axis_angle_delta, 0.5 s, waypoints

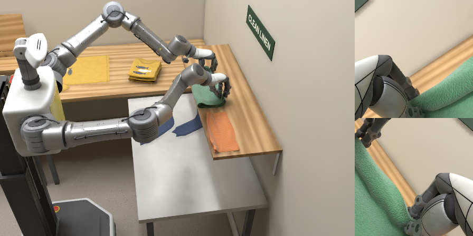R 862 52 1142, 32 0 -95, 85 45 29, 0, tips 16 36 134, 28 50 134, 7 54 137, -11 52 132. L 855 245 1140, 32 0 -95, -95 -4 -32, 8, tips 15 -30 135, 23 -52 135, 9 -54 137, -11 -54 132. Base. Camera 443 -1324 2194, 12 76 -64, 99 -15 0

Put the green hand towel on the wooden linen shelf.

right position: 4.0 -0.2 -1.1; rotation: -0.01 -0.99 -0.11 1.9; thumb: 0.3 2.5 -1.0; index: -0.7 -1.2 -0.6; middle: -0.1 -1.0 -0.6; ring: 0.0 0.1 0.0
left position: 4.0 -0.1 -0.9; rotation: -0.05 -1.00 -0.01 2.3; gripper: 0.0; thumb: 0.4 -3.2 -1.1; index: -0.2 1.5 -0.6; middle: -0.3 1.0 -0.5; ring: 0.0 0.2 -0.1
base: 0.0 0.0 0.0
